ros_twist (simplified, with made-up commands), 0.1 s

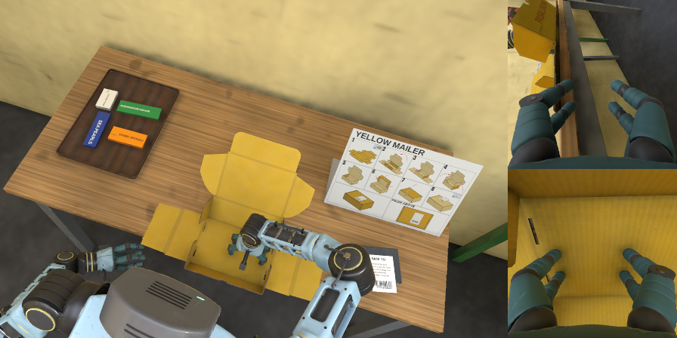R 415 -88 816, 0 0 -100, 0 100 0, 84, tips 18 -50 131, 19 50 131, -19 50 131, -19 -50 131. L 308 249 747, 51 -82 -26, -14 22 -97, 50, tips 18 33 132, 19 -33 131, -19 -33 131, -19 33 131. Base. Camera 20 -93 2085, 48 6 -88, 30 -95 10

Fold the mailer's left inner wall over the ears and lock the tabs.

right_twist: {linear: {x: 0.000, y: 0.000, z: 0.000}, angular: {x: 0.00, y: 0.00, z: 0.00}}
right_gripper: {position: 0.084}
right_thumb: {thumb_x: 0.000, thumb_y: 0.000, thumb_z: 0.000}
right_index: {index_x: 0.000, index_y: 0.000, index_z: 0.000}
right_middle: {middle_x: 0.000, middle_y: 0.000, middle_z: 0.000}
right_ring: {ring_x: 0.000, ring_y: 0.000, ring_z: 0.000}
left_twist: {linear: {x: -0.003, y: -0.032, z: 0.196}, angular: {x: 0.10, y: 0.08, z: -0.19}}
left_gripper: {position: 0.050}
left_thumb: {thumb_x: 0.000, thumb_y: 0.000, thumb_z: 0.000}
left_index: {index_x: 0.000, index_y: 0.000, index_z: 0.000}
left_middle: {middle_x: 0.000, middle_y: 0.000, middle_z: 0.000}
left_ring: {ring_x: 0.000, ring_y: 0.000, ring_z: 0.000}
cmd_vel: {linear: {x: 0.000, y: 0.000}, angular: {z: 0.00}}
